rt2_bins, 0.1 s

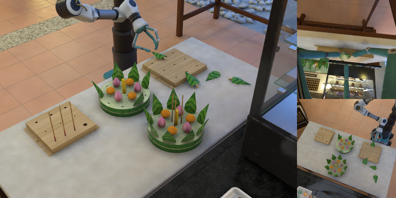R 455 -133 34, 80 -3 -60, 26 92 31, 40, tips 0 -27 168, 23 13 167, -23 13 167. Base. Camera 1703 -1269 1056, -59 51 -62, 66 75 -1

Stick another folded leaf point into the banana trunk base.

0 133 127 125 128 125 128 196 128 128 128 128 128 128 128 128 128 128 128 128
